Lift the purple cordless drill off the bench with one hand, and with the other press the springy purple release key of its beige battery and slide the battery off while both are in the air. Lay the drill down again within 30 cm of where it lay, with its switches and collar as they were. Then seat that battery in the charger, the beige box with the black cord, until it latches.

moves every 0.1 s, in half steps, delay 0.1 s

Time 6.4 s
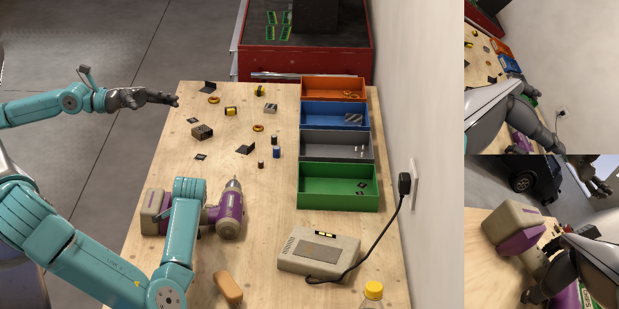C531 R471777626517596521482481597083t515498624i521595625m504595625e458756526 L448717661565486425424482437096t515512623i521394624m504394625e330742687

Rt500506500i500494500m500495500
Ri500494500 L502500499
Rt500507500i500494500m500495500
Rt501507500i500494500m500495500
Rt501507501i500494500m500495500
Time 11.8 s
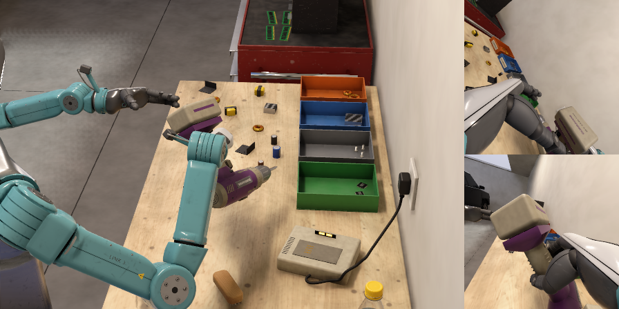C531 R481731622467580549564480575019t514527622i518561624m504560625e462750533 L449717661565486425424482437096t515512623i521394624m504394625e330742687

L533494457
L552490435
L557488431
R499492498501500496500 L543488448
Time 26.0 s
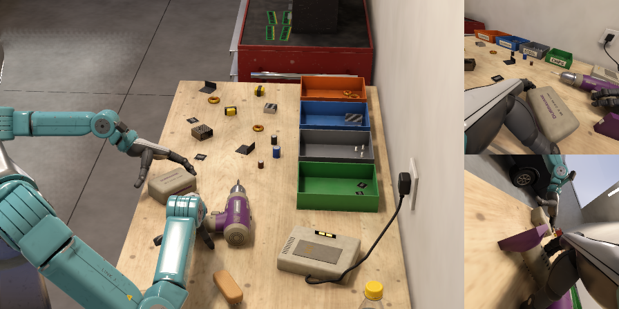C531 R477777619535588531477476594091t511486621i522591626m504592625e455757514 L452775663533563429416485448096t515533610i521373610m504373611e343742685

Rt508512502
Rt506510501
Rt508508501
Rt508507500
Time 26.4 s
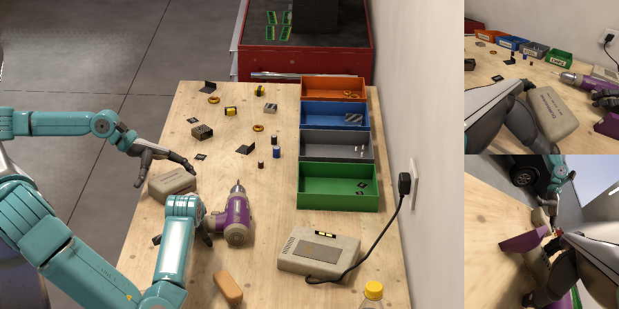C531 R476777619535588530477476595080t511497622i522591626m504592625e455757514 L452775663533563429416485448096t515533610i521373610m504373611e343742685

hold
Rt507505500
Rt508502501
hold
hold
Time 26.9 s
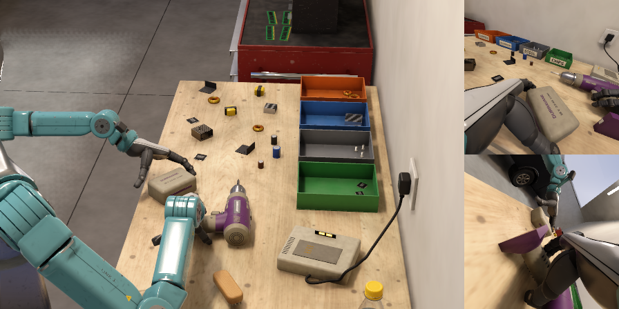C531 R476777619535588531478476594076t511500623i522591626m504592625e454757514 L452775663533563429416485448096t515533610i521373610m504373611e343742685

hold
Rt509502501 L502502501
Rt509503501 L505504503
L505504503
hold
Rt509503501
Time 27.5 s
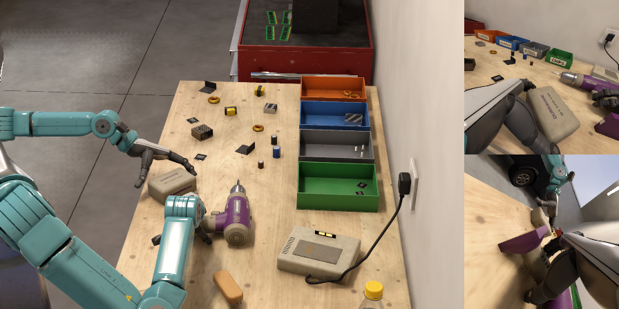C531 R476777619535588531478476594076t511500624i522591626m504592625e454757514 L452776663533563429416485448096t515533610i521373610m504373611e343742684

hold
L502502501
R496512501t510500501i499503500m500503500 L501498504
R490490495t510495501i499509500m500509500 L500486513
R480460489503496503500t510491500i500510500m500514500 L494470521
R465426494499488498500t506490499i500508499 L489456526
R455410509493476492500t498492499i500506499 L484448532
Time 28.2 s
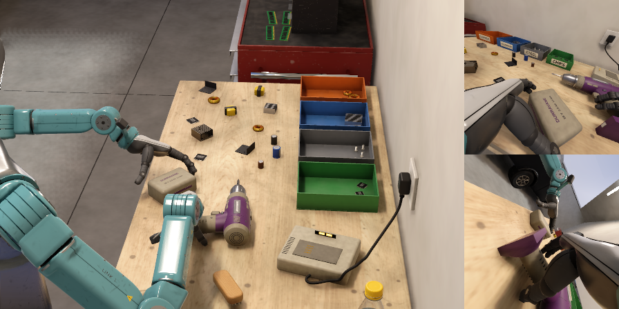C531 R473771618534589532476475594093t520494624i521602626m504603626e457755513 L452772666533563429416485448096t515533610i521373610m504373611e342740686

R456428550485462486500t495495499 L480442537
R465452587480450481500 L476432540
R472464612483450484500 L472430541498500501500
R477466619487456491500 L471430542
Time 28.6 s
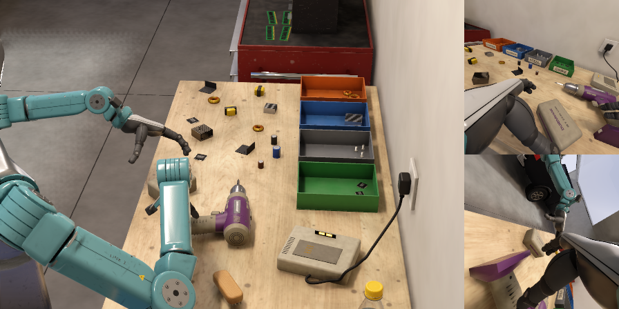C531 R465758630534588532448489585096t516488623i521605624m504606625e465746535 L447759674533563429416485448096t515533610i521373610m504373611e338734690

R473472620493466504500 L469432538
R469484615496476516500 L473436535e482464516
R468510597500486523500 L474446531
R471528571502494522500 L478456525
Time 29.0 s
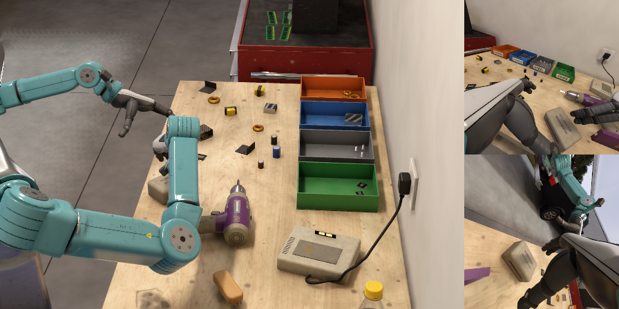C531 R459754654522591534431490571096t515488623i521606624m504606625e462739560 L441745682533562429416485448096t515533610i521373610m504373611e334727693

R483524536502498514500 L489474512
R495510512 L497490505
hold
hold
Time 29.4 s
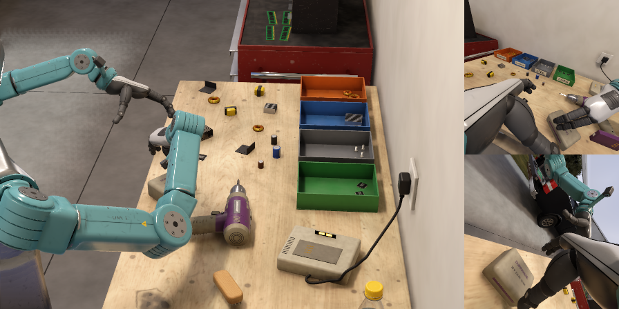C531 R455757661514593535430484570096t515488623i521606624m504606625e459740564 L439740684533562429416485448096t515533610i521373610m504373611e333725693

hold
hold
R502502499 L499502498
R504504499
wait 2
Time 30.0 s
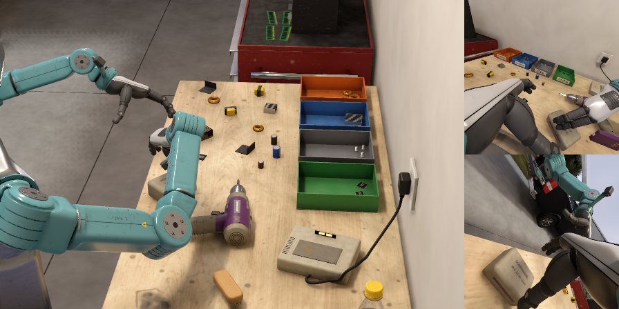C531 R456758661514593535430484570096t515488623i521606624m504606625e459740563 L439740684533562429416484448096t515533610i521373610m504373611e333726693

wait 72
R500504500t500502501i500498501m500498500
R501514502
R501536502
R500556500
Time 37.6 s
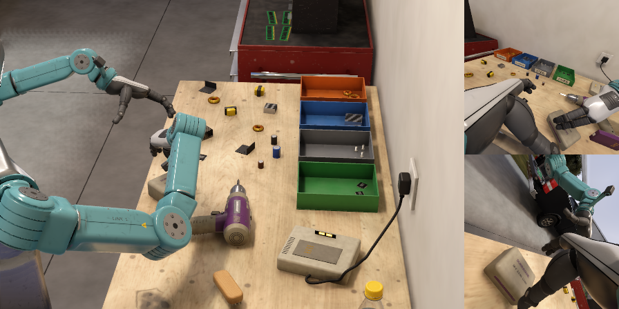C531 R456760661514593535430484570096t515489623i521604625m504605625e458741563 L439741684533562429416484448096t515533610i521373610m504373611e333726693

R500564500
R500558500
R500546500
R500534500
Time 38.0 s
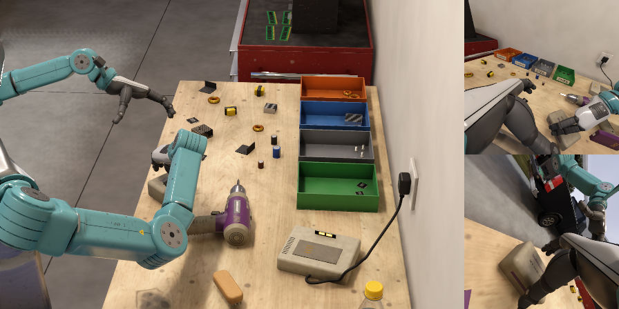C531 R456772661514593535430484570096t515490624i521604625m504604625e456746561 L439741684533562429416484448096t515533610i521373610m504373611e333726693

R500524500
R500516500
hold
R499504498
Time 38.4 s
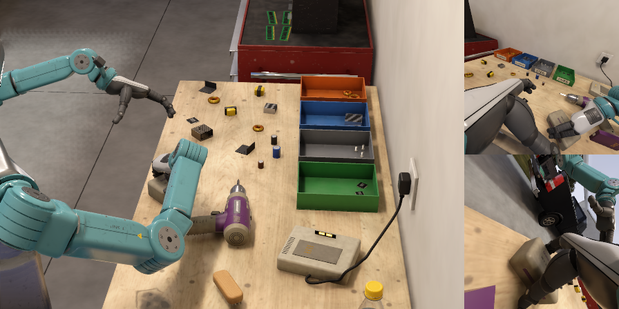C531 R456776661514593535430484570096t515490624i521605625m504604625e455748561 L439740684533562429416485448096t515533610i521373610m504373611e333726693

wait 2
Rt500503501i501500500m500497500
Rt500505501m500495500
Rt500505501m500495500
Rt500504500m500495500
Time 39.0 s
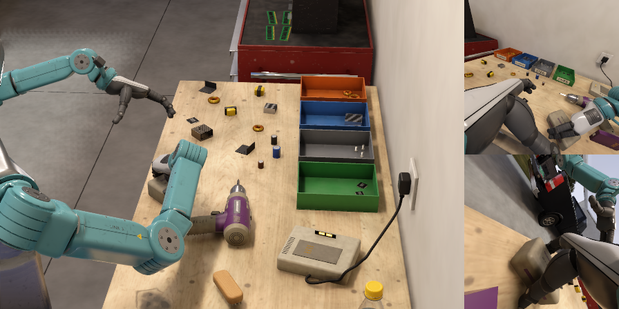C531 R456776661514593535431484570094t516494625i521605624m504601625e455748561 L439741684533562429416484448096t515533610i521373610m504373611e333726693

Rt500503500m500495500
Rt500503499m500495500
Rt500503500m500495500
Rt499504500m500495500
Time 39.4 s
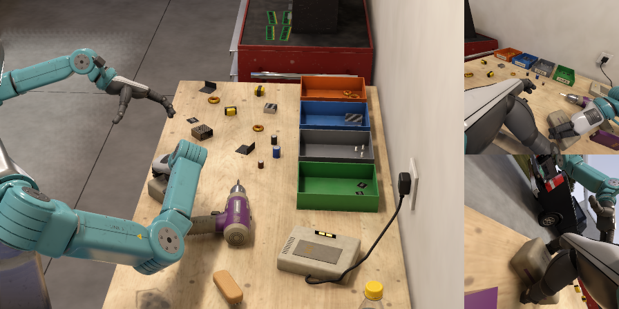C531 R456776661514593535431484570087t516498624i521605624m504595625e455748561 L439741684533562429416484448096t515533610i521373610m504373611e333726693

Rt499505500m500495500
Rm500495500
Rt500504500m500495500
Rt500504500m500501500
Rt500505500i500496501m500498499
Rt501520499i500486503m500493499
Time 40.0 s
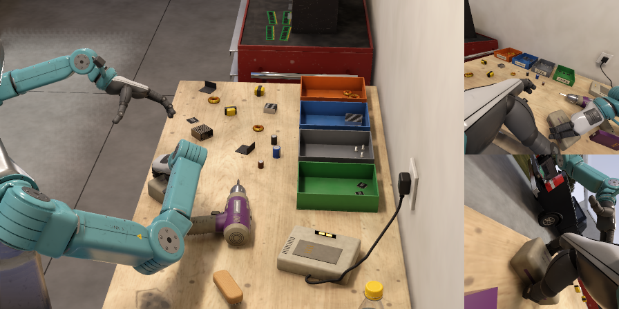C531 R456776661514593535431484570078t515504624i521604625m504590625e455748561 L439741684533562429416484448096t515533610i521373610m504373611e333726693

R502502499t502533496i500477504m500487498
Rt503539494i500477504m500487499
Rt503540494i500480503m500490499
Rt504541493i499483502
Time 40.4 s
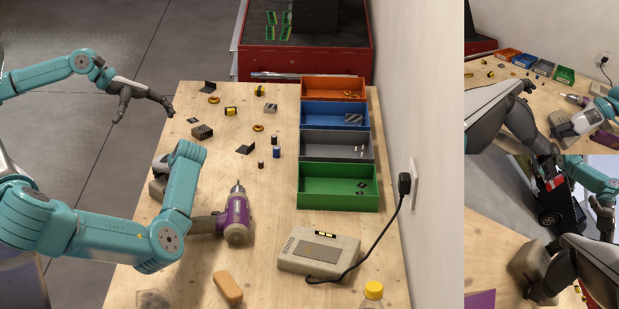C531 R456776661514593535431484570074t514503625i521598627m504586625e455748561 L439740684533562429416485448096t515533610i521373610m504373611e333726693

hold
Rt504540494
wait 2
R506472498t504541494
R511440495500502500500
R528412483502504499500
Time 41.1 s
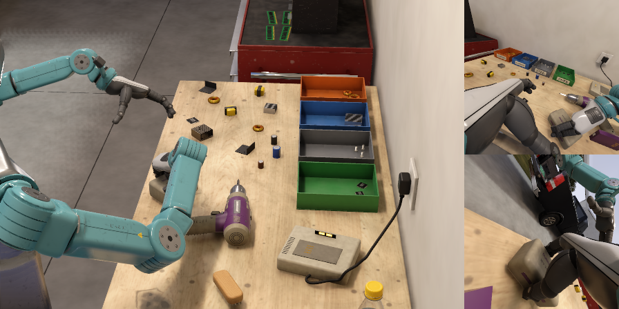C531 R457771661514593534431484571073t515503625i521596627m504585625e457746561 L439741684533562429416484448096t515533610i521373610m504373611e333726693

R548412463500508500500
R572430446500512500500i500486502m500492499 L499500498502500499500
R585452436500514500500
R590466430499518498500
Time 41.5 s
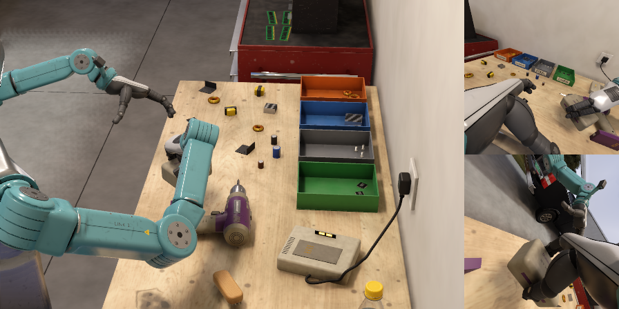C531 R470757651517593533436485576073t515502625i521596627m504585625e464740554 L439741684533563429416485448096t515533610i521373610m504373611e333726693

R590468430499520498500
R590474430498524499500
R589478428498526499500
R589482426498530499500
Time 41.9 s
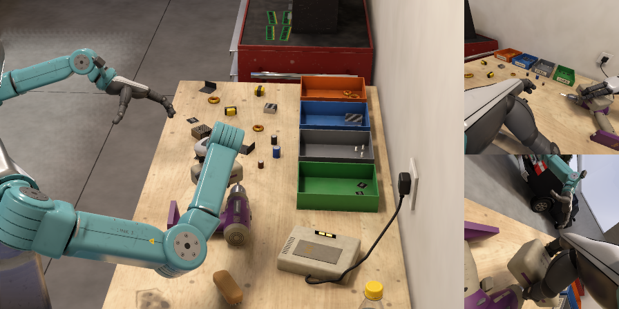C531 R489752636523593529449486585073t515502625i521596627m504585625e469737543 L439741684533563429416485448096t515533610i521373610m504373611e333726693

R589486426500532500500
R591490426500534500500
R591494426498536501500
R588498424500540500500
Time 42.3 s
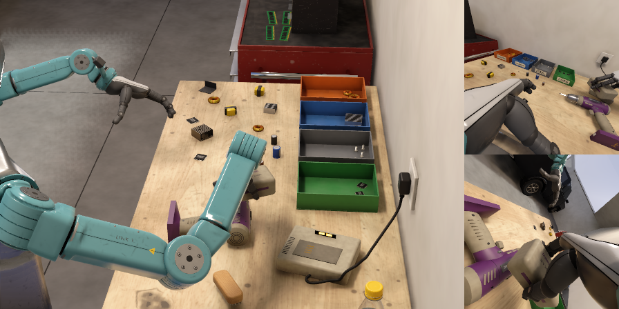C531 R508750620529593522471486595073t515502625i521596627m504585625e471736532 L439741684533563429416485448096t515533610i521373610m504373611e333726693

R586500425500542500500
R586504423500542500500
R585508421502544499500
R583514420502544499500t504542493i499487502
